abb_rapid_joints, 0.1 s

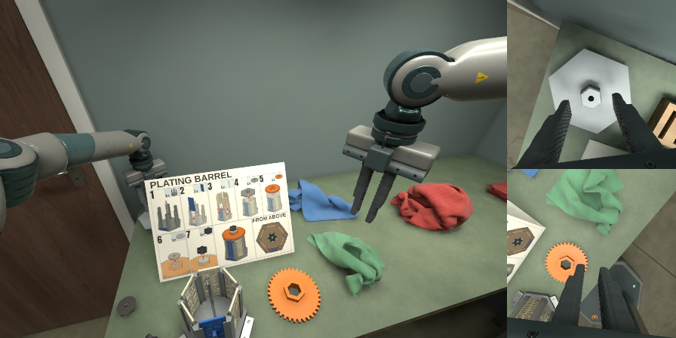R joints 140 50 -123 126 -60 80 -65, 452 -259 308, 0 0 -100, -78 -63 0, 20. L joints 97 25 -123 52 -65 72 -120, 784 313 71, -1 0 -100, 64 -77 -1, 58. Torso joints 678. Base. Camera 145 -7 624, 84 -7 -54, -8 -100 0
T_ROB_R: MoveAbsJ [140.1,49.6,-122.8,125.6,-60.5,79.8,-64.7], vmax, fine, tool0;
T_ROB_R: g_MoveTo 19.7;
T_ROB_L: MoveAbsJ [97.4,25.4,-123.0,52.1,-65.5,71.6,-119.9], vmax, fine, tool0;
T_ROB_L: g_MoveTo 58.0;
Set_torso [678.0];
Set_base [0.0,0.0,0.0];

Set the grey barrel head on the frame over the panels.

T_ROB_R: MoveAbsJ [140.0,49.5,-122.9,125.6,-60.6,79.8,-64.7], vmax, fine, tool0;
T_ROB_L: MoveAbsJ [96.1,25.5,-123.6,52.3,-65.8,69.4,-119.8], vmax, fine, tool0;
T_ROB_L: g_MoveTo 48.0;
